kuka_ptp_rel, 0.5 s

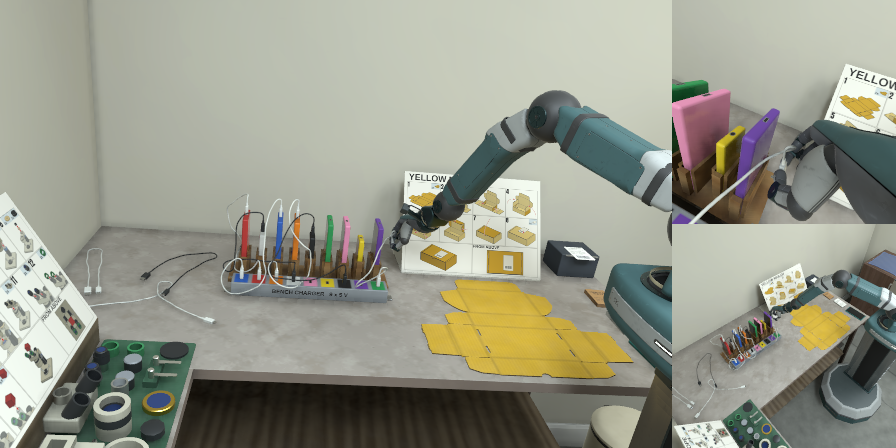R joints 64 67 77 -10 36, 405 -635 107, 42 -6 -91, -3 -100 5, 2, tips 19 35 108, 19 59 108, 7 45 62. Torso joints 767. Base. Camera 695 742 707, -9 -93 -37, -99 6 10

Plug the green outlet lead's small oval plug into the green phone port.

PTP_REL {A1 -0.68, A2 -4.61, A3 6.29, A4 -1.72, A5 0.55}
GRIP(0.0)
SET_thumb({thumb_x 0.6, thumb_y 2.6, thumb_z -2.0})
SET_index({index_x 0.5, index_y -2.1, index_z -1.7})
